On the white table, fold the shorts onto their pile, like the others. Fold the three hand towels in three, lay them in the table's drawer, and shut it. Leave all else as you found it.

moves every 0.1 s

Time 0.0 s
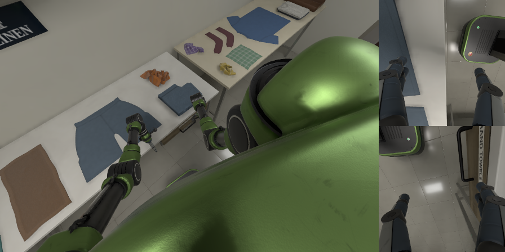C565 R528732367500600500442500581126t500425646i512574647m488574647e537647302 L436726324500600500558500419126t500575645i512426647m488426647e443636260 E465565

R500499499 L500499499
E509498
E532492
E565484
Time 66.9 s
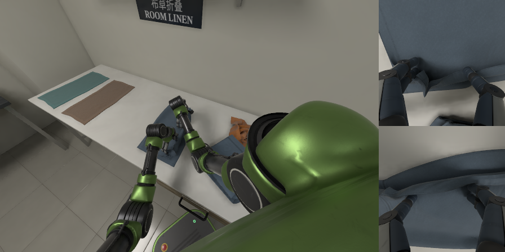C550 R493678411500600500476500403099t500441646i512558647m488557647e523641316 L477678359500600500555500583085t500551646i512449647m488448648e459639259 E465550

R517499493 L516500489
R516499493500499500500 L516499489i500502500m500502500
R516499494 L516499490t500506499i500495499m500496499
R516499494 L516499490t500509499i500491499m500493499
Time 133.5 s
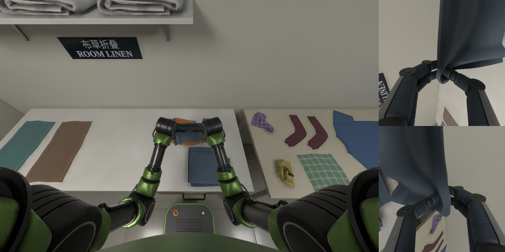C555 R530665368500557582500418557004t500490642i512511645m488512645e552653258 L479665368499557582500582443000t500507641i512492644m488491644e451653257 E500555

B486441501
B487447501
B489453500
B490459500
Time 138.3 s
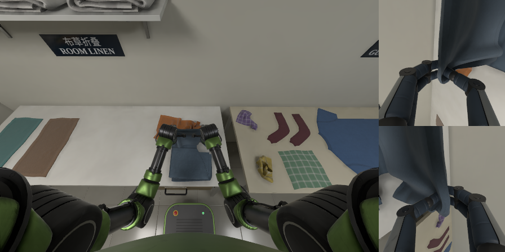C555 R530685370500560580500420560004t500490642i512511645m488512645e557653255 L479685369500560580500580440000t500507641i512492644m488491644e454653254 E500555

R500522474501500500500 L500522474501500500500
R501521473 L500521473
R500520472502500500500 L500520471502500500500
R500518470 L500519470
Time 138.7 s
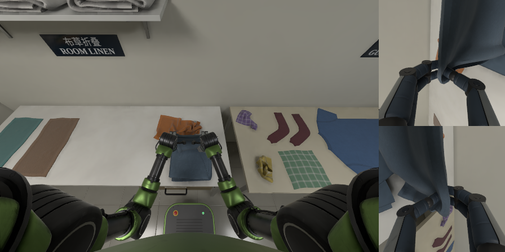C555 R530692362500559580500420559004t500490642i512511645m488512645e559654247 L479692362499559581500581441000t500507641i512492644m488491644e452654246 E500555

R500518469502500500500 L500518470502500500500
R500518469 L500518470
R500518470502500500500 L500518470502500500500
R500518471 L500519471
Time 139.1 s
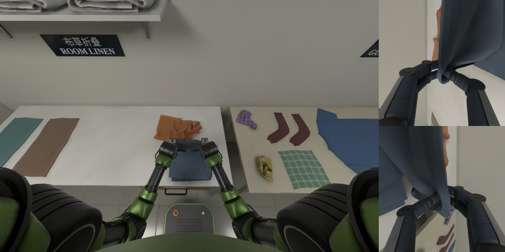C555 R530698353500558581500419558004t500490642i512511645m488512645e563654238 L479698353499558582500582442000t500507641i512492644m488491644e449654237 E500555

R500519471 L500519471
R500520471 L500519471
R500520471 L500520471
R501520472 L500520471
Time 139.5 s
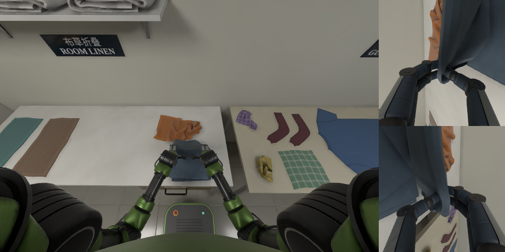C555 R530704344500557582500418557004t500490642i512511645m488512645e566654231 L479704344499557582500582443000t500507641i512492644m488491644e445653229 E500555

R500520472 L500520472
R501520472 L500520472
R500520472 L500520472
R500520471 L499520471
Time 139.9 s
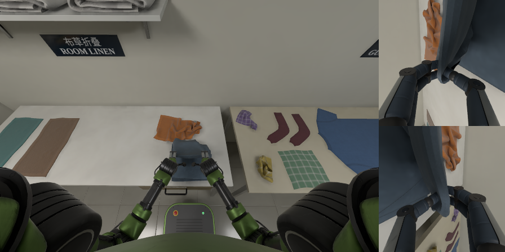C555 R530711336500557582500418557004t500490642i512511645m488512645e570652225 L479711336499557582500582443000t500507641i512492644m488491644e441652224 E500555

R500520471 L499520471499500500500
R500520471499499500500 L500520471
R500520471498499500500 L500520471498501500500
R500520472 L500520472498501500500
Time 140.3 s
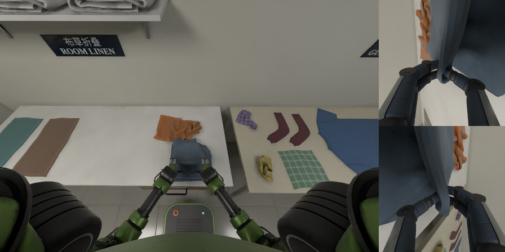C555 R530717328500558582500418558004t500490642i512511645m488512645e574651221 L479717328499558582500582442000t500507641i512492644m488491644e437651220 E500555

R500519472498500500500 L500520472498500500500
R501520472498500500500 L500520472498500500500
R500519472497500500500 L500520472497500500500
R500518474 L500518474
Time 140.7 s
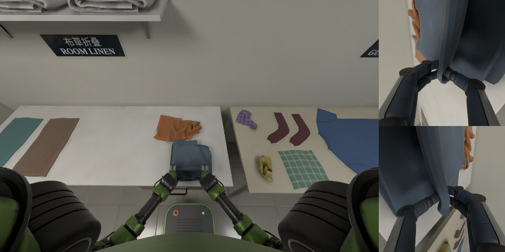C555 R530724319500560580500420560004t500490642i512511645m488512645e578650219 L479724319499560580500580440000t500507641i512492644m488491644e433649217 E500555

R500517476498500500500 L500516477
R500514481 L499513480498500500500
R500510485499500501500 L499510485
hold
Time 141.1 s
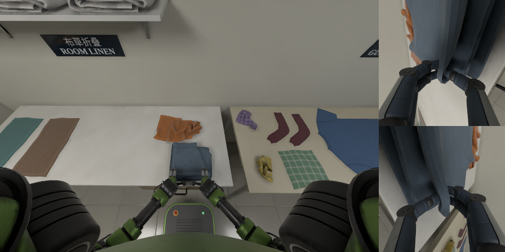C555 R530728313500561579500421561004t500490642i512511645m488512645e581649218 L479728313499561579500579439000t500507641i512492644m488491644e430648216 E500555

R501503495 L500503495
R500501498499500500500
hold
hold
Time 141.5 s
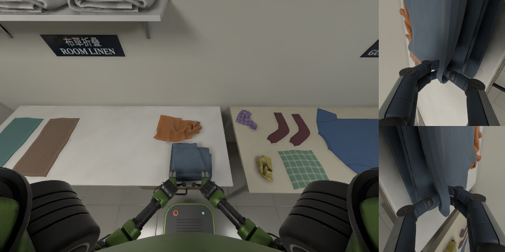C555 R530729312500562579500421562004t500490642i512511645m488512645e582649218 L479729312499562579500579438000t500507641i512492644m488491644e430648216 E500555

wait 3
R501500499 L500500499t500480489i500517492
Lt500482490i500516493m500516493
Rt500520489i500482492m500481491 L500501499i500515493m500515493
Rt500517491i500484493m500483492 Lt500488494i500511495m500511495
R501501499501500500500t500516493i500486494m500485494 L501501498t500501501i500500499m500501500
Rt500511496i500490496m500489496 Lt500509504i500493502m500493502
Rt500501501i500498500m500498499 Lt500511503i500492502m500492502
